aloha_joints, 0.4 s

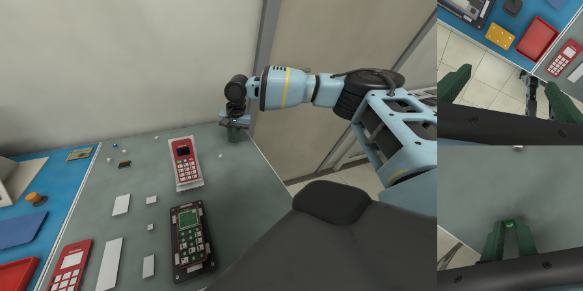R joints 132 56 -104 92 95 -83 -96, 555 -359 18, 0 0 -100, 75 66 0, 19. L joints 143 70 -79 114 -71 114 -131, 417 365 213, 0 0 -100, 0 -100 0, 110. Torso joints 305. Base. Head -35 43. Camera 213 -47 409, 60 -42 -68, -57 -82 0
[2.492, 1.221, -1.373, 1.990, -1.236, 1.982, -2.290, 1.00, 2.311, 0.976, -1.821, 1.613, 1.650, -1.446, -1.675, 0.17, 0.305, 0.000, 0.000, 0.000, -0.609, 0.751]

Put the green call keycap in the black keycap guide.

[2.492, 1.221, -1.373, 1.990, -1.236, 1.982, -2.290, 1.00, 2.310, 0.976, -1.821, 1.613, 1.650, -1.446, -1.675, 0.09, 0.305, 0.000, 0.000, 0.000, -0.609, 0.751]
